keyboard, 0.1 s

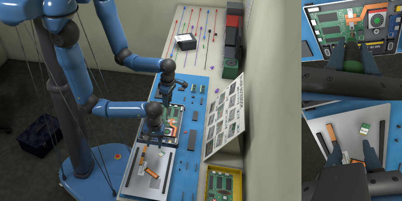R 4 1149 963, 0 100 0, 98 0 -20, 44. L 74 1091 1199, 0 100 0, -49 1 -87, 30. Base. Camera 1259, -1 67 74, 100 1 0

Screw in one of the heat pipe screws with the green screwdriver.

L> r2 q6 x10
